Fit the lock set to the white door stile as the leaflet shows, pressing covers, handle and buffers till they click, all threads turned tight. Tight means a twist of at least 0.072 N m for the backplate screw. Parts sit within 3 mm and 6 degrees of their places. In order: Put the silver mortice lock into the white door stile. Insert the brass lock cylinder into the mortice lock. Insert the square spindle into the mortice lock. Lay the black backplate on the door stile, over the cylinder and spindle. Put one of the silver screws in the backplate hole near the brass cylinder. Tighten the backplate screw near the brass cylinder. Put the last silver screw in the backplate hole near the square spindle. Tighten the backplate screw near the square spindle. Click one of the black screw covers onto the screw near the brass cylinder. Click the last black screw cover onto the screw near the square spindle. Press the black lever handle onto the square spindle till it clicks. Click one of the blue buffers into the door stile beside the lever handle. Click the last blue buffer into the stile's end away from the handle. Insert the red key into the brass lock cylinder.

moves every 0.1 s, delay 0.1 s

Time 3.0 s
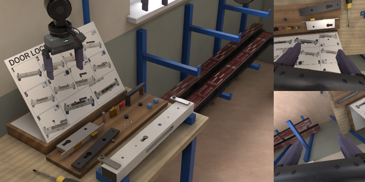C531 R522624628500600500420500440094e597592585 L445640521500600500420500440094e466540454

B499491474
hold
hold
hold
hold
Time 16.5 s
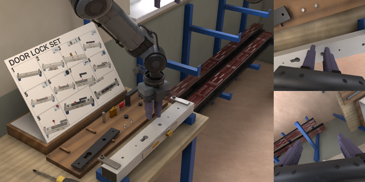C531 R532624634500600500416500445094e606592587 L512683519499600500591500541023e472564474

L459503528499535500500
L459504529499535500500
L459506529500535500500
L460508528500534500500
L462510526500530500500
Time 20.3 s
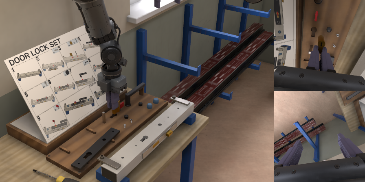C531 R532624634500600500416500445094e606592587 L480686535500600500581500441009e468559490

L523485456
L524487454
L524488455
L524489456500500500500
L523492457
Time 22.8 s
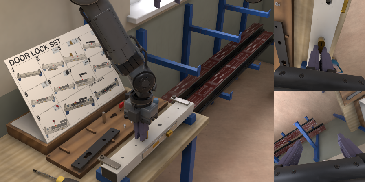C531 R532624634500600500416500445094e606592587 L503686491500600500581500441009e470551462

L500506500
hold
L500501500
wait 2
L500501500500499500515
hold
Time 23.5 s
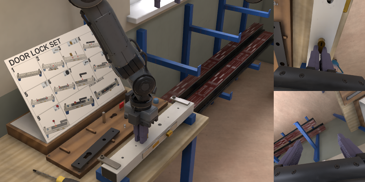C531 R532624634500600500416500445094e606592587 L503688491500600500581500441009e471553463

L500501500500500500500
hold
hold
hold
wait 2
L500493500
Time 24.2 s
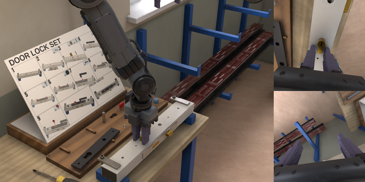C531 R532624634500600500416500445094e606592587 L503688491500600500581500441024e471554463

L500486500
L499483500
L499483502500500500497
L492486510
L484490520
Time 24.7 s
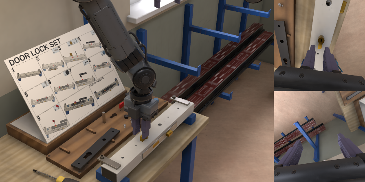C531 R532624634500600500416500445094e606592587 L503681491500600500581500441024e470548460

L477495530e494498514
L472499537
L469502541500501500500
L469505540
L469507539
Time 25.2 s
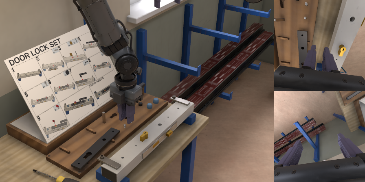C531 R532624634500600500416500445094e606592587 L490679508500600500581500441021e467548467

L470508539
L472510537
L473511535
L478511528500501500500
L485512520
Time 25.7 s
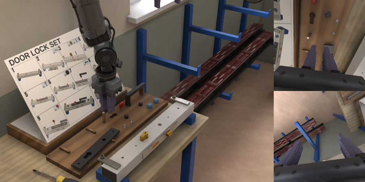C531 R532624634500600500416500445094e606592587 L474684529500600500581500441021e467555483

L491511511
L496508505
L499504501
hold
L500500499
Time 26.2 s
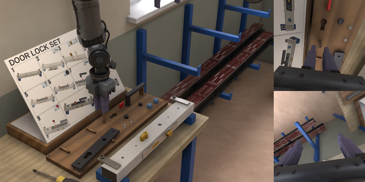C531 R532624634500600500416500445094e606592587 L469689535500600500580500440021e468559490

hold
hold
hold
L500505500
L500511500
L501514500
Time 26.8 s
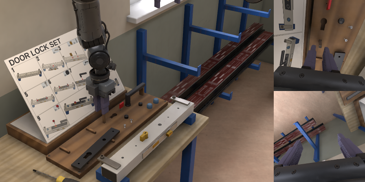C531 R532624634500600500416500445094e606592587 L469690535500600500580500440021e468560490

L501514501
L500512500
L500508500
L499504500
hold
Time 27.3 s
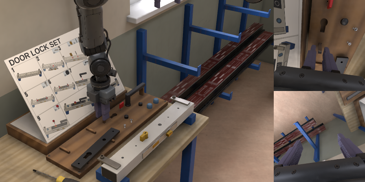C531 R532624634500600500416500445094e606592587 L469696535500600500580500440021e471564493

hold
L501500500500500500479
hold
hold
hold
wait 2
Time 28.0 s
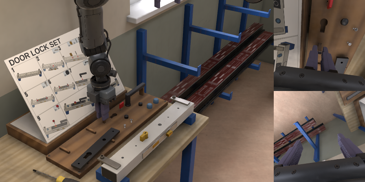C531 R532624634500600500416500445094e606592587 L469697535500600500580500440008e471564493

hold
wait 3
L499493500
L500487500
L500483500e493487496
L503482499
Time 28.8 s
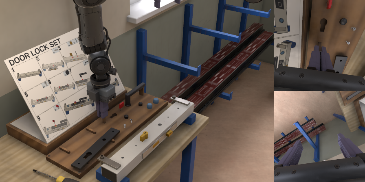C531 R532624634500600500416500445094e606592587 L469694535500600500580500440006e470562492

L513481493499499500500
L525481488
L534481485
L539482482
L542485480
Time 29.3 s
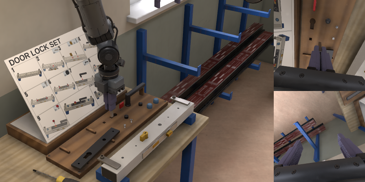C531 R532624634500600500416500445094e606592587 L479683531500600500581500441006e467555485

L543487480
L544488480
L543490479
L541492480500499500500
L538495483
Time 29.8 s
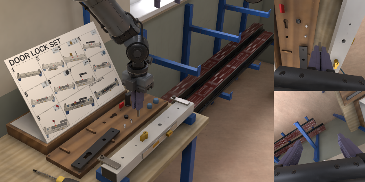C531 R532624634500600500416500445094e606592587 L503676519500600500581500441006e467554476

L531499486
L524502489
L514505493
L506506497
L501504500
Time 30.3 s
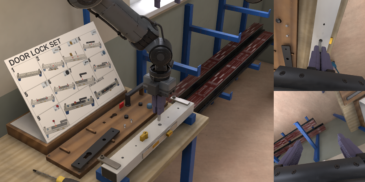C531 R532624634500600500416500445094e606592587 L518675512500600500581500442006e469558475

hold
hold
L500505500
L500510500
L500512500
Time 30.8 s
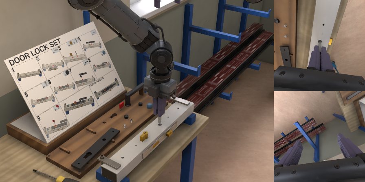C531 R532624634500600500416500445094e606592587 L519677512500600500581500441006e469559476

L500512500
L500512500
L500511500501500500500e501504506
L500510499
L500507501
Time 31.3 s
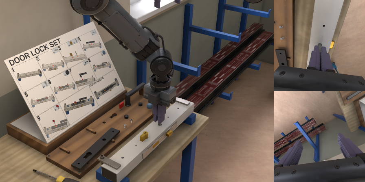C531 R532624634500600500416500445094e606592587 L519684512500600500581500441006e471562479

L500504500
hold
hold
L500501500500500500514
hold
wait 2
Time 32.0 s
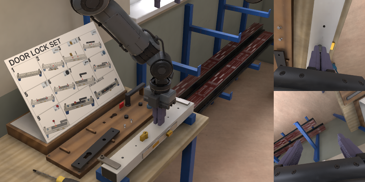C531 R532624634500600500416500445094e606592587 L519686512500600500581500442006e471563479

hold
hold
hold
hold
hold
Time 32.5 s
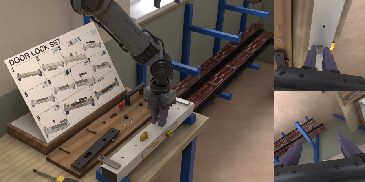C531 R532624634500600500416500445094e606592587 L519686512500600500581500442020e471563479

hold
hold
L500493500
L500486500
L499481500
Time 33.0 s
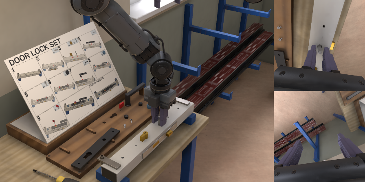C531 R532624634500600500416500445094e606592587 L519685512500600500581500441020e471563479

L499480500500500500531
L493486498
L484493495
L470500491499499500500
L458506487499498500500
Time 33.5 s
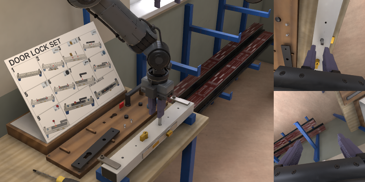C531 R532624634500600500416500445094e606592587 L515677511500600501581500441029e469556474

L453511486500497500500
L451513486
L452515486501498500500
L453517486500497500500
L455518486500497500500
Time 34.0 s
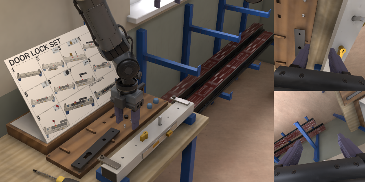C531 R532624634500600500416500445094e606592587 L490683504500600500583500445051e468550466

L458518489500498500500
L466517490500499500500
L475515492500499500500
L485512495
L492508498
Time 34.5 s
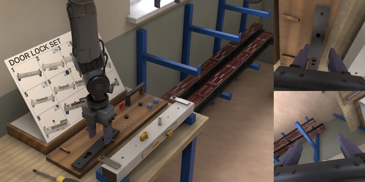C531 R532624634500600500416500445094e606592587 L469692497501600500585500448051e469553468

L498504500
hold
L500500499
hold
hold
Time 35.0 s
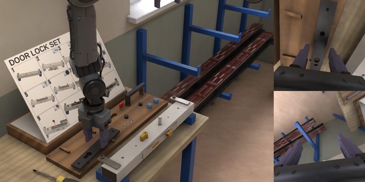C531 R532624634500600500416500445094e606592587 L467695497500600500586500448051e469554469

hold
L500506500
L500512500e501508509
L501512501e501508510
L500509501
L500506499
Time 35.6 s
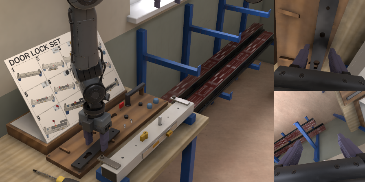C531 R532624634500600500416500445094e606592587 L467698497500600500586500448051e469557472

hold
hold
L499499500500499501460
L499500500500499500460
L500500500500500500460
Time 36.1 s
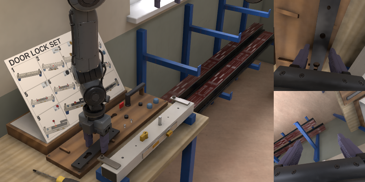C531 R532624634500600500416500445094e606592587 L467700497500600500586500449051e470558473

hold
hold
L500500500500500500460
L500500500500500500490
L500500500500500500490
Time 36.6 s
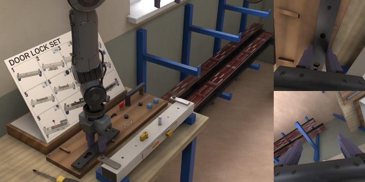C531 R532624634500600500416500445094e606592587 L467700497500600500586500449035e470558473

L500500500500500500490
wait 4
L500494500
L501487500
L507479501
L516474503500501500500
L527473505500502499500
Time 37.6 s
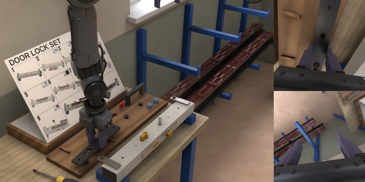C531 R532624634500600500416500445094e606592587 L468694497499600500586500449035e469554470

L535473507500502499500
L541476508500502500500
L543478508500502500500
L544481508501502500500
L544484508501503499500
